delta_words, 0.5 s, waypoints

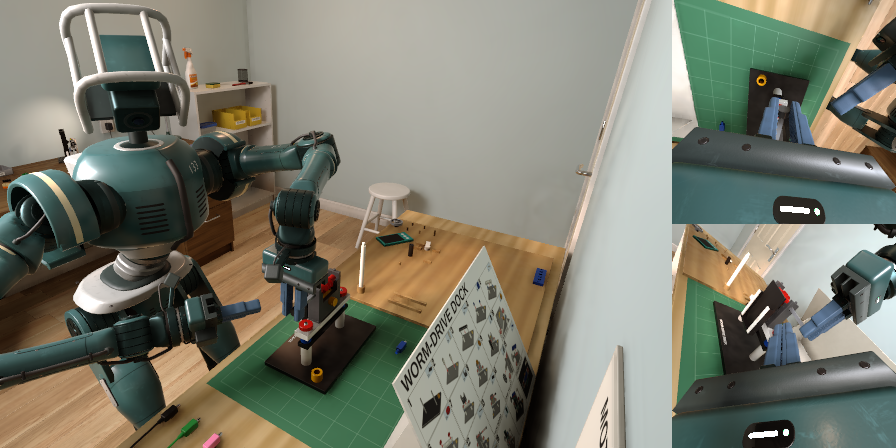R -145 479 640, 91 -1 42, 22 -85 -48, 0. L -67 466 614, -5 100 3, -85 -6 52, 16. Base. Camera 637, 1 42 91, 100 -3 0

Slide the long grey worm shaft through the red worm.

R open 5 L right 2 away 3 tipaway 0 close 16 B500500500
